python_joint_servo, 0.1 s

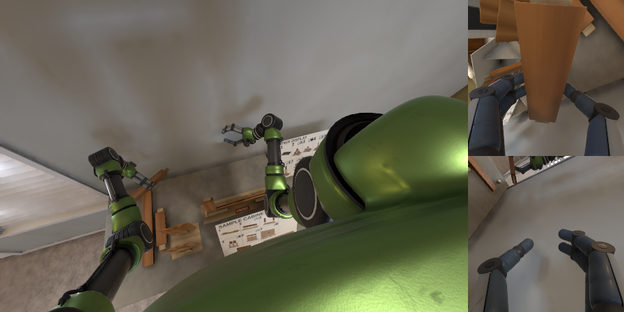R joints 29 7 103 45 -108 -60, 559 -244 405, 59 79 -15, 28 -3 96, 38, tips 0 -28 145, 12 27 146, -12 27 147. L joints 4 25 76 5 -93 -154, 569 198 279, -46 -37 -81, 75 33 -58, 50, tips 0 31 144, 12 -36 146, -12 -35 146. Torso joints 816. Base. Camera 94 -33 1047, 45 -25 -86, -48 -88 0
right.servo_j([0.506, 0.116, 1.791, 0.792, -1.878, -1.048])
right.gripper.move(0.038)
right.move_thumb(0.000, -0.028, 0.145)
right.move_index(0.012, 0.027, 0.146)
right.move_middle(-0.012, 0.027, 0.147)
left.servo_j([0.070, 0.436, 1.323, 0.085, -1.630, -2.695])
left.gripper.move(0.050)
left.move_thumb(0.000, 0.031, 0.144)
left.move_index(0.012, -0.036, 0.146)
left.move_middle(-0.012, -0.035, 0.146)
torso.move(0.816)
base.move(0.000, 0.000, 0.000)

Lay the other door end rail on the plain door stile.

right.servo_j([0.506, 0.112, 1.799, 0.792, -1.879, -1.046])
left.servo_j([0.072, 0.433, 1.331, 0.086, -1.634, -2.697])
left.gripper.move(0.035)
left.move_thumb(0.000, 0.000, 0.132)
left.move_index(0.012, -0.010, 0.139)
left.move_middle(-0.012, -0.002, 0.136)
base.move(-0.003, 0.004, -0.014)
